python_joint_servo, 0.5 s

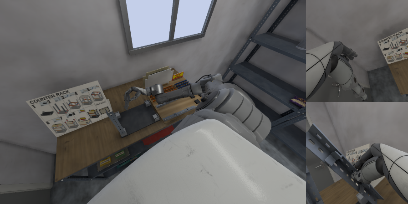R joints 20 62 -60 96 22 34 84, 550 -206 1035, -3 93 -36, 89 19 42, 0, tips 17 42 135, 25 56 136, 7 57 135, -11 56 131. L joints 44 95 -8 120 90 -87 42, 537 441 1434, 0 0 -100, -100 0 0, 104, tips 9 10 133, 25 -112 135, 7 -113 135, -11 -113 131. Torso joints 901. Base. Head -42 53. Camera 110 -49 1591, 44 -40 -80, -67 -74 0
right.servo_j([0.352, 1.074, -1.056, 1.683, 0.377, 0.585, 1.467])
right.gripper.move(0.000)
right.move_thumb(0.017, 0.042, 0.135)
right.move_index(0.025, 0.056, 0.136)
right.move_middle(0.007, 0.057, 0.135)
right.move_ring(-0.011, 0.056, 0.131)
left.servo_j([0.761, 1.663, -0.139, 2.101, 1.573, -1.512, 0.733])
left.gripper.move(0.104)
left.move_thumb(0.009, 0.010, 0.133)
left.move_index(0.025, -0.112, 0.135)
left.move_middle(0.007, -0.113, 0.135)
left.move_ring(-0.011, -0.113, 0.131)
torso.move(0.901)
base.move(0.000, 0.000, 0.000)
head.move(-0.732, 0.927)

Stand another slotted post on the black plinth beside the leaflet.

right.servo_j([0.198, 0.861, -0.709, 1.938, 0.507, -0.052, 1.499])
right.move_thumb(0.018, 0.063, 0.126)
right.move_index(0.023, 0.046, 0.132)
right.move_middle(0.006, 0.053, 0.133)
right.move_ring(-0.011, 0.054, 0.130)
left.servo_j([0.759, 1.664, -0.138, 2.101, 1.573, -1.511, 0.733])
